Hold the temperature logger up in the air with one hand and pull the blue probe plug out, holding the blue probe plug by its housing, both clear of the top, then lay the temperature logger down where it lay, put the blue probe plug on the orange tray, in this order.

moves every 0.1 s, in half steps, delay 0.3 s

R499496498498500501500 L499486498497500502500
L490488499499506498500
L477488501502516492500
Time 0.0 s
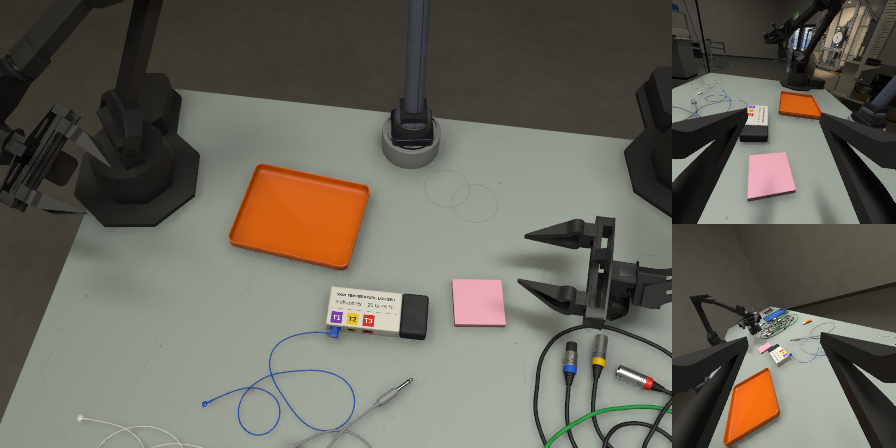C558 R419703386588507454454530416066 L557724371404508526525492597066

L454494499505530478500
L432504499508542464500
L414510496506546451500
L403516494503544438500
L397516493496536431500
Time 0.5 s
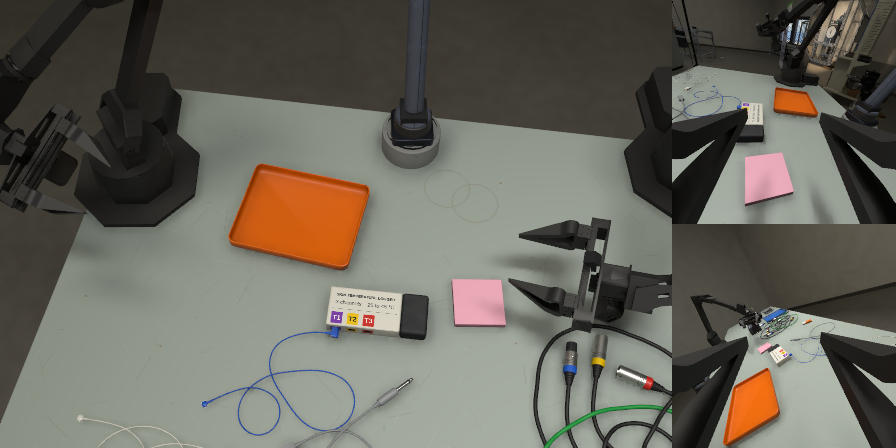C558 R419703386588507454454530416066 L553724371407514535533487593066

L395518492488526427500
L393518489479514428500
L390518488470502429500
L385522484463488436500
L382528479455474446500
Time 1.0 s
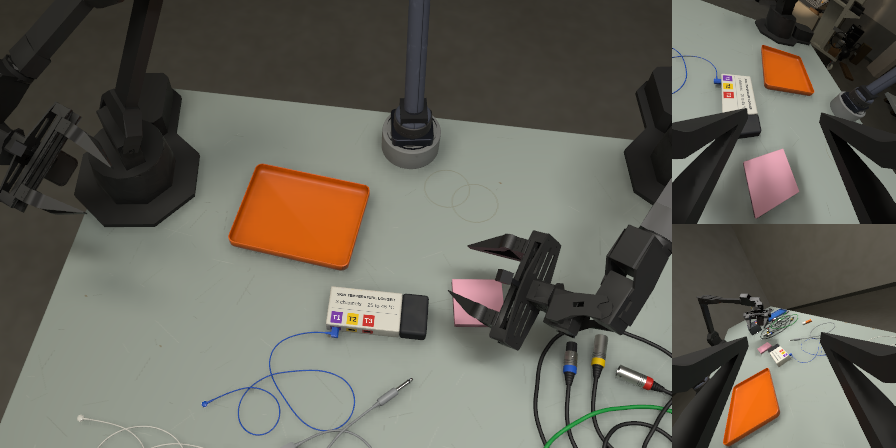C558 R419703386588507454454530416066 L535729370433549556543465583066

L395544482457470459500
L420566490464472471500
L448568498477482484500
L469558501487492494500
L482532502
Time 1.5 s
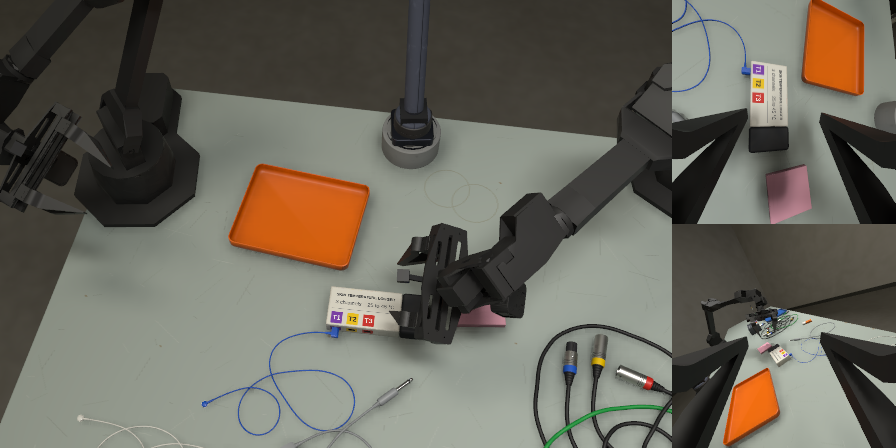C558 R419703386588507454454530416066 L515738367457583534517470594066

hold
L494502502498500504500
hold
L496492500
hold
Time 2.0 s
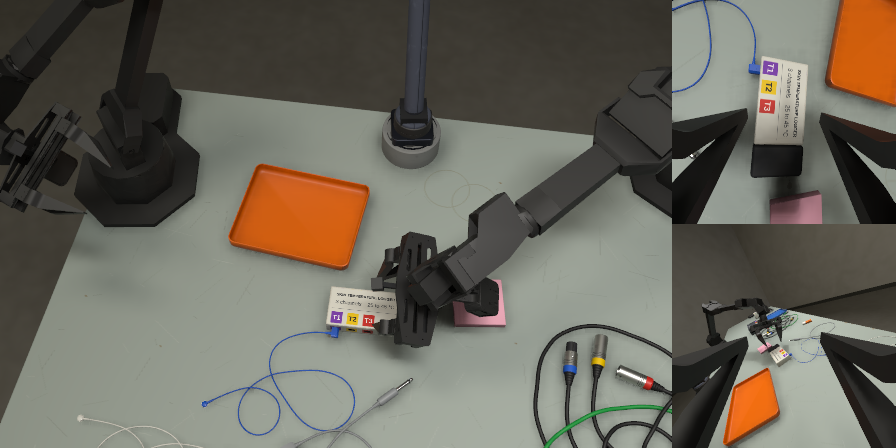C558 R419703386588507454454530416066 L510748367460588526511476597066

hold
L498498497
L500508493500502504500
L502522492502502503500
L503530493504502502500
L500526500502502503500
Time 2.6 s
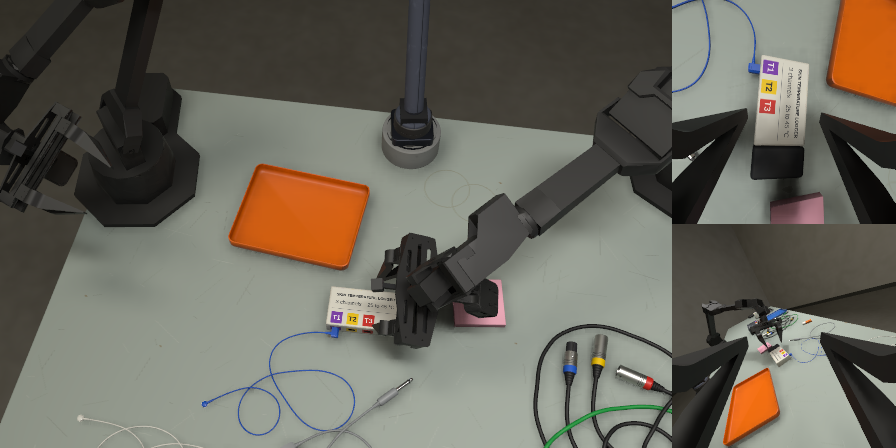C558 R419703386588507454454530416066 L510749367459588526511477597066

L494512509500502504500
L490486514497500507500
L489464517497500509500
L490454514495500510500
hold
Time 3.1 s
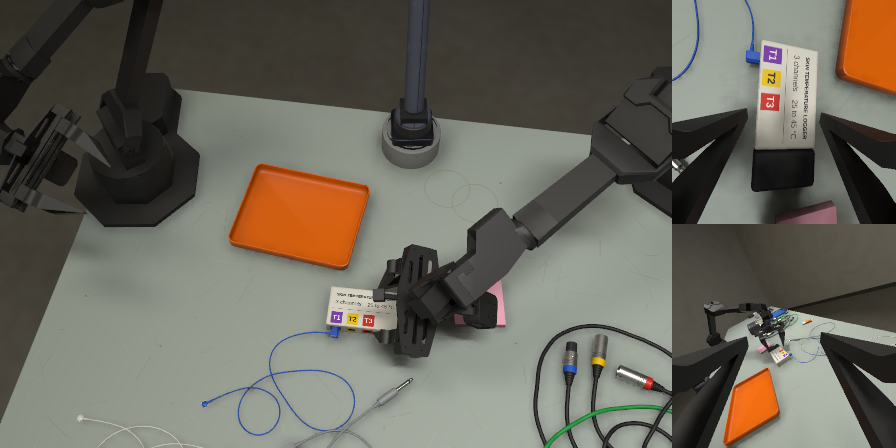C558 R419703386588507454454530416066 L511755367459587528513475596066

hold
hold
hold
L490442499489500509500
L493444500485498510500
L492448503479498509500
